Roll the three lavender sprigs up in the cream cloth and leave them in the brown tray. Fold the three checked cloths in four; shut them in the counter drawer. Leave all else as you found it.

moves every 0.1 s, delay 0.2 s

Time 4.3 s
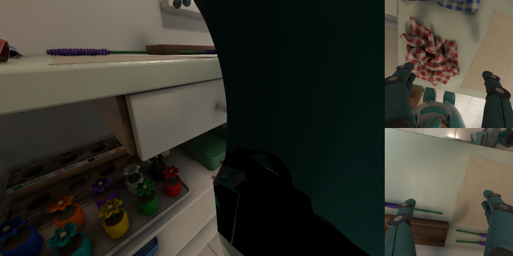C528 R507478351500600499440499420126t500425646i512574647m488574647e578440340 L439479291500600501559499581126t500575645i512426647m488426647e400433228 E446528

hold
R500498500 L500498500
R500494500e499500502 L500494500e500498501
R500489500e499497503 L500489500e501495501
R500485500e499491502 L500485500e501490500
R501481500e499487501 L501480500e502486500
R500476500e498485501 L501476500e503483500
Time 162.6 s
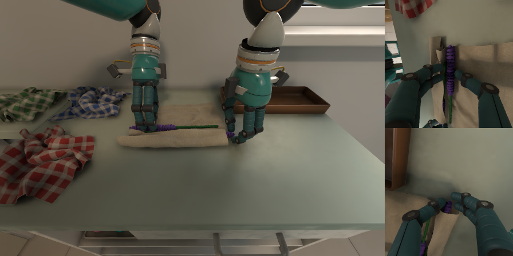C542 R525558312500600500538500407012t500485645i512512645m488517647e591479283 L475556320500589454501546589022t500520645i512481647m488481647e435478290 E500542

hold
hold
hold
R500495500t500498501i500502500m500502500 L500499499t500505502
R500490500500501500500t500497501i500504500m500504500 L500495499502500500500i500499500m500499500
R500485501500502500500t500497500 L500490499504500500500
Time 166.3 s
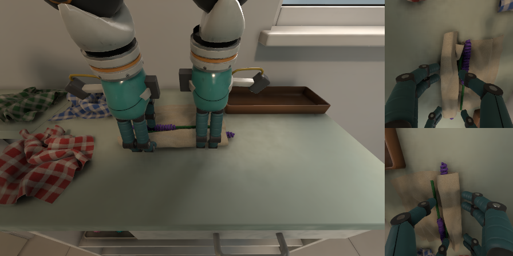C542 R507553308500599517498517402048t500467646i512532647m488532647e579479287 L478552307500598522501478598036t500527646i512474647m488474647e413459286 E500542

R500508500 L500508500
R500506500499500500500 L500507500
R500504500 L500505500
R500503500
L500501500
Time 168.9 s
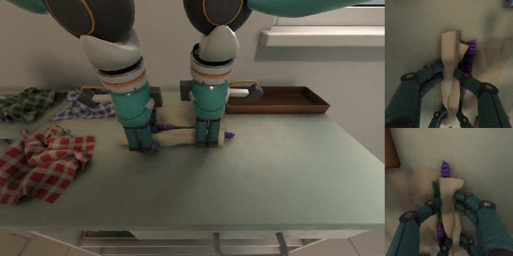C542 R507558309500598518498518402022t500479646i512517647m488518648e579482286 L478557309500597522501478597018t500518644i512482646m488483646e414462287 E500542

Ri500496499 Lm500502499
hold
hold
R500502499500500500500
R500501498501500500500i500498499 L500499499499500500500
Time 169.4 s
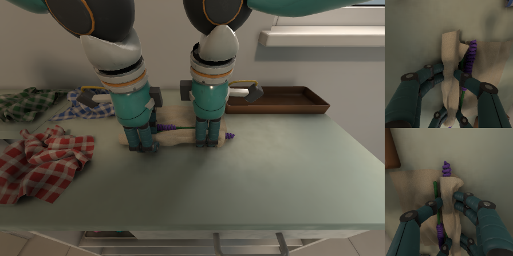C542 R507557309500598518498518402019t500481645i512516647m488517647e579481286 L478557309500597522501478597017t500518645i512483646m488483646e414462287 E500542

R501500498t500504499 L500498498497500500500
R501499498501500500500m500497499 L500498498497500500500i500502500
R500499497 L500498497498500500500
R500500495 L500499495498500500500
R500501494499500500500t500504499i500497499 L500500494498500500500t500498500
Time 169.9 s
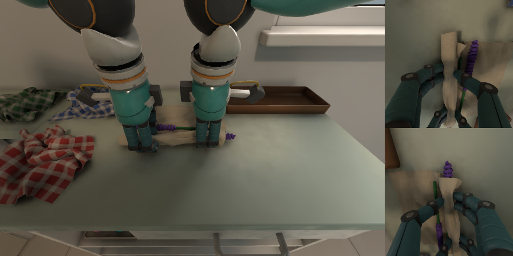C542 R507557308500598519499519402015t500483645i512515646m488515646e579481286 L478556308500598519501481598016t500517644i512483646m488484646e414462287 E500542

R500501494 L500500493498500500500
R500501492499500500500 L499500492497500500500
R500501491498500500500 L499501492i500502499m500501500
R500501491 L499501491498500500500t500498501i500502500m500501501
R500500491498500500500 L500501490497500500500t500497501i500504501m500502501
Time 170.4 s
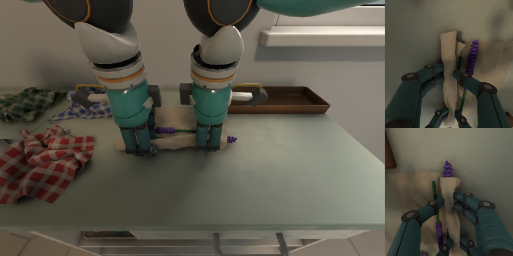C542 R507557305500598518499518402014t500483645i512515646m488514646e580482286 L478556305500599515501485599015t500516645i512484646m488485645e414462286 E500542

R500500490498500500500 L500501490t500496501m500503501
R500501489498500500500 L500501490498500500500t500499499i500505500m500504500
R500501489498500500500 L500501489498500500500i500507499m500505500e501498501
R500501490498500500500 L500501489498500500500t500498499i500507499m500506500
R499500490497500500500 L500501490498500501500i500507499m500506499
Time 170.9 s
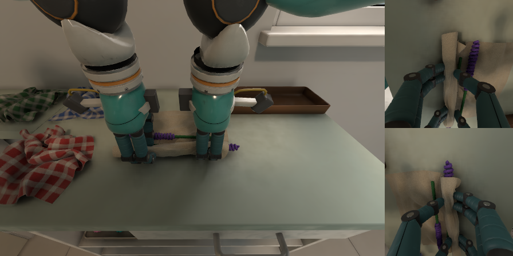C542 R507557300500599515499515401014t500484645i512516646m488514646e580482286 L478556300500599512501488599015t500518647i512485648m488485647e413462286 E500542

R499500490 L499501490498500500500t500498499i500507499m500507499
R500501491498500500500 L500501490i500507499m500507499
R500501491498500500500 L500501490498500500500i500507499m500507499
R500500492498500500500m500498500 L500501491t500496499i500507499m500508499
R500500493498500500500 L500501493t500496499i500508499m500508499
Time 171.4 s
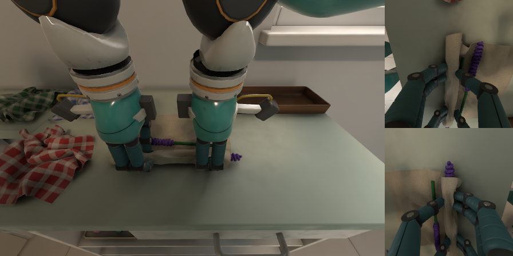C542 R507557294500599511498511401014t500483645i512516646m488514646e580483285 L478556294500600509501491600015t500522647i512490648m488490648e412461286 E500542

R500501494498500500500 L500502494499500500500t500496499i500508499m500509499
R500501495 L500502494t500493498i500505498m500506497
R500501497 Lt500489497i500506497m500508496
hold
R500500500 Li500506497
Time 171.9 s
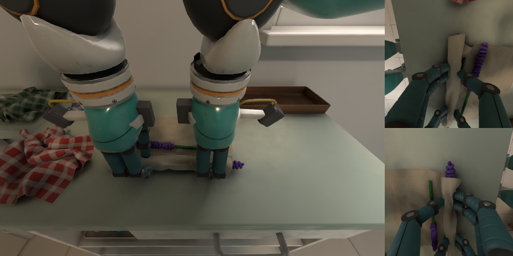C542 R507557290500600508498508400015t500483645i512516646m488514646e581483285 L478555290500600507501493600014t500525647i512494649m488492649e412461286 E500542

hold
hold
hold
hold
hold
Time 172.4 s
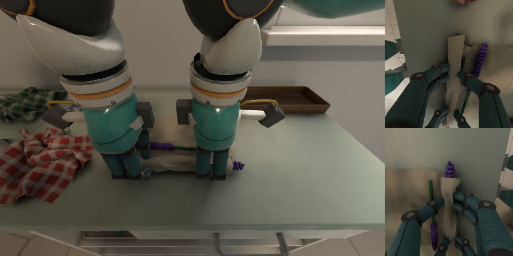C542 R507557290500600508498508400015t500483646i512516646m488514646e581483285 L478555290500600507501493600014t500524647i512494648m488492648e412461286 E500542

R500501500
hold
hold
hold
hold
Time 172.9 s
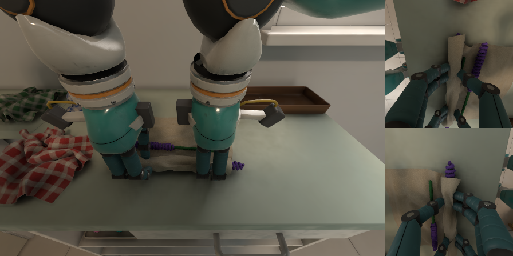C542 R507557290500600508498508400015t500483646i512516646m488514646e581483285 L478555290500600507501493600014t500524647i512494648m488493648e412461286 E500542

hold
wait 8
R500499501498500500500 L500500501498500500500
R500496501496500500500 L500498503496500500500
R500494502495500500500 L499496506495500500500
R500493503494500500500 L500493507494500500500
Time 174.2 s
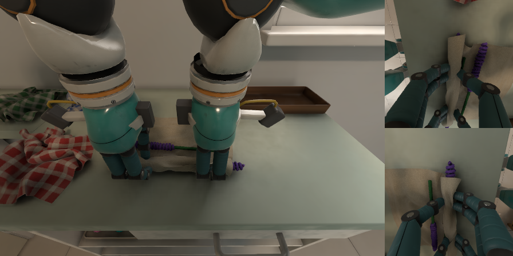C542 R507557290500600506498506400015t500483646i512516646m488514646e581483285 L478555290500600506501494600014t500524647i512494648m488493648e412461286 E500542

R500493503493500500500 L500493508493500500500
R500493503492500500500 L500493508492500500500
R500493504491500500500m500498499 L500493508491500500500
R500493506490500500500 L501494509491500500500i500501500
R500494508490500500500 L501495509490500500500
